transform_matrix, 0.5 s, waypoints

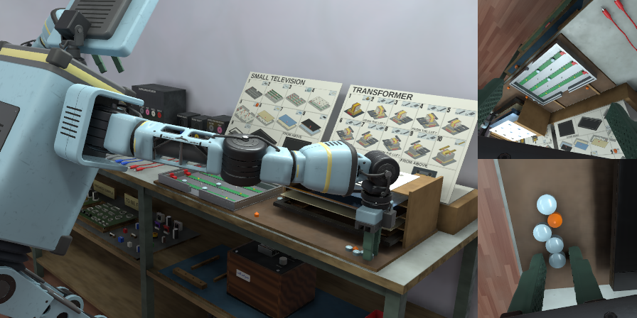R 454 -755 823, 0 0 -100, 99 13 0, 26. L 368 191 1174, 17 -45 -88, 86 50 -9, 110. Base. Camera -547 -1266 1353, 70 66 -28, 69 -72 3
right matrix: -0.127 0.992 0.001 0.454 0.992 0.127 -0.004 -0.755 -0.004 0.001 -1.000 0.823; gripper: 0.026
left matrix: -0.475 0.864 0.168 0.368 0.744 0.496 -0.449 0.191 -0.471 -0.088 -0.878 1.174; gripper: 0.110
base: 0.000 0.000 0.000

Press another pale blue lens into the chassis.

right matrix: -0.123 0.992 0.001 0.455 0.992 0.123 -0.004 -0.751 -0.004 0.001 -1.000 0.839; gripper: 0.009
